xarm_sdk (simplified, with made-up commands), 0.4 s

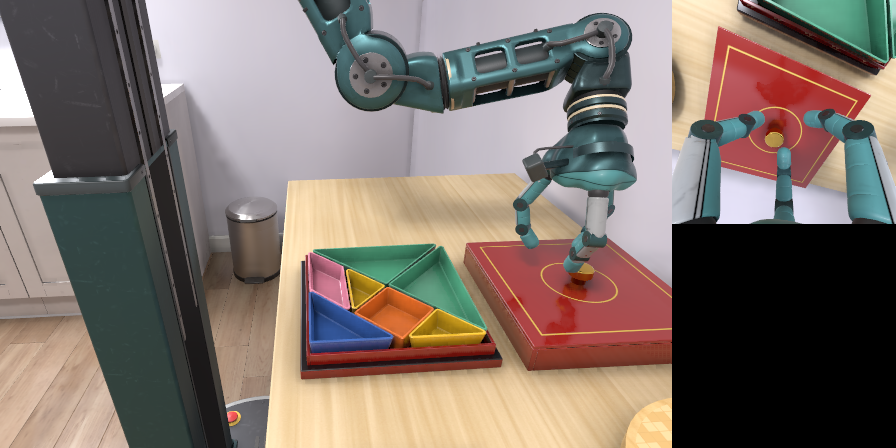R 475 -154 954, -4 0 -100, 16 99 0, 54, tips 0 -35 152, 31 18 152, -30 18 152. Base. Camera 146 -612 1239, 7 89 -46, 100 -8 -1
arm.set_servo_cartesian([474.9, -153.7, 953.9, -179.8, -2.5, 170.6])
arm.set_gripper_position(309)
arm.move_thumb(0.0, -35.0, 152.2)
arm.move_index(30.7, 17.7, 152.2)
arm.move_middle(-30.3, 17.5, 152.4)
base.move(0.0, 0.0, 0.0)

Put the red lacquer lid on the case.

arm.set_servo_cartesian([510.3, -155.6, 956.8, -180.1, -0.1, 158.7])
arm.set_gripper_position(310)
arm.move_thumb(0.0, -35.1, 152.2)
arm.move_index(30.9, 17.8, 152.1)
arm.move_middle(-30.5, 17.5, 152.3)
